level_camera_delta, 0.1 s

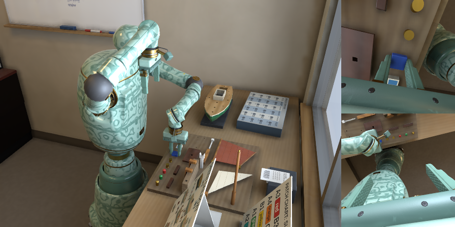R -82 522 1135, 0 100 0, -33 0 -95, 110. L 15 926 1222, -1 100 -1, -94 0 34, 29. Base. Camera 1800, 0 50 87, 100 1 0

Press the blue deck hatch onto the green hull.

R500500500 L501480502500500500471 B500500500
